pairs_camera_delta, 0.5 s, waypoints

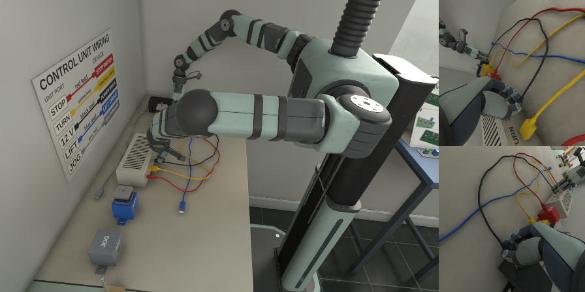R -189 -185 1222, -19 54 82, -7 83 -56, 6, tips 14 30 104, 20 48 105, 6 50 105, -8 36 47. L -209 48 919, -35 74 58, -11 58 -81, 4, tips 15 -32 104, 21 -49 106, 5 -48 105, -9 -36 47. Base. Camera 660, 11 -78 -61

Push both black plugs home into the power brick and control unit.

R: position x=-7 y=-2 z=-1 rotation rx=+0.5 ry=-4.7 rz=+3.9 grip=-6 thumb thumb_x=-1 thumb_y=+18 thumb_z=-7 index index_x=-2 index_y=-9 index_z=-4 middle middle_x=-1 middle_y=-10 middle_z=-5 ring ring_x=+0 ring_y=+0 ring_z=+0 | L: position x=-10 y=-1 z=-3 rotation rx=+0.3 ry=-0.2 rz=-0.4 grip=-4 thumb thumb_x=-2 thumb_y=-16 thumb_z=-6 index index_x=-3 index_y=+11 index_z=-3 middle middle_x=+0 middle_y=+11 middle_z=-6 ring ring_x=+0 ring_y=+0 ring_z=+0 | base forward=+1 left=+0 turn_left=+0.0
